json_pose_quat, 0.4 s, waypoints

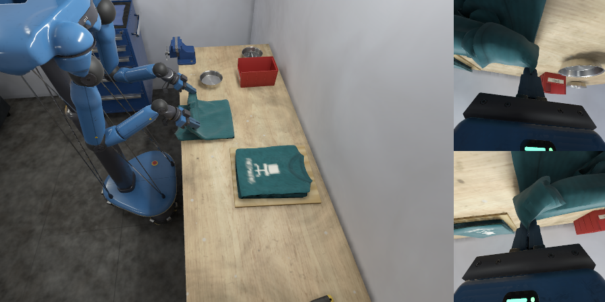R 444 -140 998, 72 5 -70, -7 100 0, 7. L 446 122 998, 72 -1 -70, 0 100 -1, 2. Base. Camera 438 -1027 1991, 11 57 -81, 99 -15 3
{"right": {"position": [0.444, -0.140, 0.998], "rotation": [0.390, -0.032, 0.920, 0.014], "gripper": 0.007}, "left": {"position": [0.446, 0.122, 0.998], "rotation": [0.389, 0.001, 0.921, -0.003], "gripper": 0.002}, "base": [0.000, 0.000, 0.000]}

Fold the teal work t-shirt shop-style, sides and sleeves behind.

{"right": {"position": [0.456, -0.142, 1.011], "rotation": [0.393, 0.006, 0.919, -0.005]}, "left": {"position": [0.459, 0.121, 1.011], "gripper": 0.000}}
